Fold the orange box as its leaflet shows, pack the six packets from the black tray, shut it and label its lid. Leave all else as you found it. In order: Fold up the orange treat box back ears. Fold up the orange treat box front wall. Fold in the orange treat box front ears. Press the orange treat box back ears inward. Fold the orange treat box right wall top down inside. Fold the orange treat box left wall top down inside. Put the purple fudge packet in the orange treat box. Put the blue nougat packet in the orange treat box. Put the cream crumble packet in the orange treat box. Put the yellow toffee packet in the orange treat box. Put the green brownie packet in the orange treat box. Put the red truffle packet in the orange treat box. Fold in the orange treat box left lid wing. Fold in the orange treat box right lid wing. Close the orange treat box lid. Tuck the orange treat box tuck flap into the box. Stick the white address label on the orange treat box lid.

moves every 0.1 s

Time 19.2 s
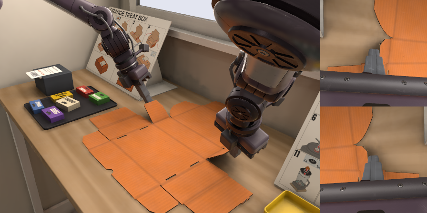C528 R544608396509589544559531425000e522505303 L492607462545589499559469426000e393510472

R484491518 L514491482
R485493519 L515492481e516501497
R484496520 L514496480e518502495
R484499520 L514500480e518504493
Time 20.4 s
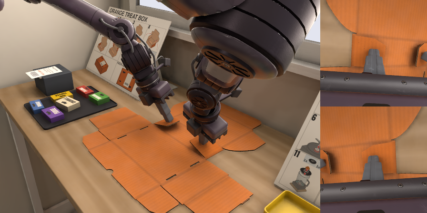C528 R529614416510590543559529425000e520513319 L507613443544590499560471425000e410517463

R499503499
hold
hold
hold
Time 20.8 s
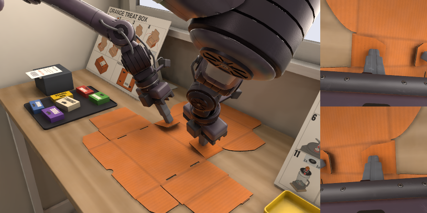C528 R529614416510590543559530425000e519513320 L507614443544590499560470425000e410517462

L499500500
hold
hold
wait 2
R500498499 L499498500
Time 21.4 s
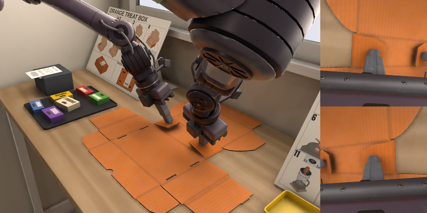C528 R529614415510590543559530425000e519513319 L507614443544590499560470425000e410517462

R501491497499500499500 L497490502501500500500
R502483496 L496483504502500501500
R501487497499500499500 L497487503
hold
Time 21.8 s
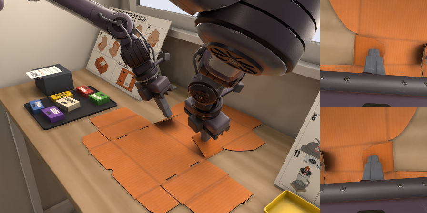C528 R530610414511590542560528425000e520511317 L506609444543590501560472425000e409515464

R499499500
hold
hold
L499499499
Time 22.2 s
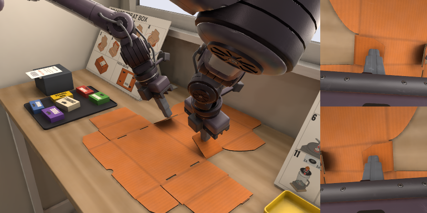C528 R530610414511590542560528425000e521511318 L506609444543590501560472425000e409515464

R500499499
hold
hold
hold
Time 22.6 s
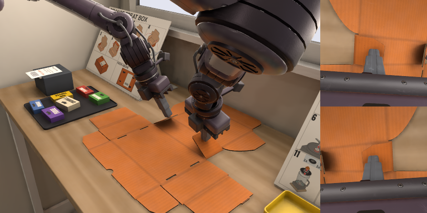C528 R530610414511590542560528425000e521511317 L506609444543590501560472425000e409515464

R504487494497500497500 L494487505503500502500e503491505
R508474489494500495500 L490474511506500505500
R510468486492500493500 L488468514509500507500
R509471485491500493500e508484504 L488471513509500507500
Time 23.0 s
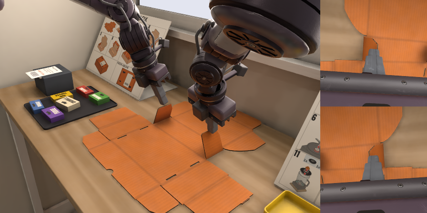C528 R533601410517592535561518423000e523507316 L503601448537593508561482423000e409510467

R506481491493500495500 L492481509506500505500
R502493497 L497493504
hold
hold
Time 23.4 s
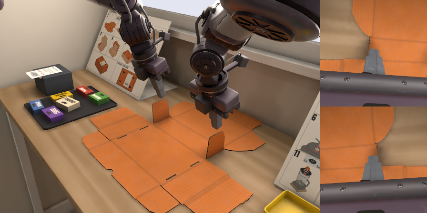C528 R535596408521593529562510422000e524504316 L501596451533594513562489422000e410508468

hold
hold
R498499500 L498499498
R498499500
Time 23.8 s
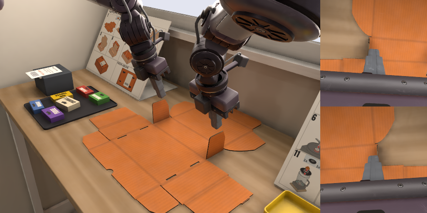C528 R535596408521593529562510422000e524504317 L501596450533593513562489422000e410508468

hold
hold
R479498491501487494540 L498500500502500501540
R460496483501474488540 L497500500503500502540
R452495478501469485540 L497500499504500503540
